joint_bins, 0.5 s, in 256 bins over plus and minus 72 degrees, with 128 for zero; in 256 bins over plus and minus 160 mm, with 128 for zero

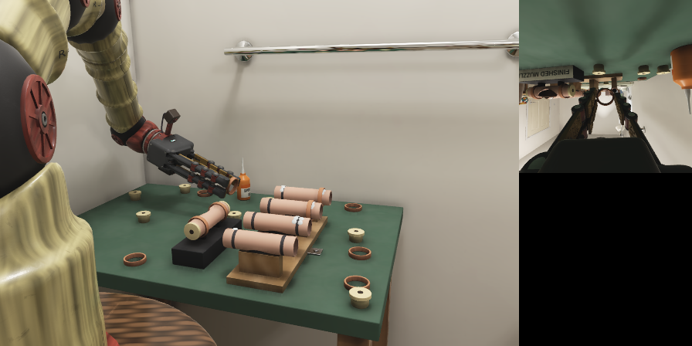R joints -6 61 18 51 -50 102 -39, 665 -137 81, -48 -80 -35, 86 -51 0, 36. Torso joints 150. Camera -233 -183 336, 97 -3 -26, -4 -100 -2

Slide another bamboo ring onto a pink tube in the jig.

132 131 134 134 105 129 132 51 128
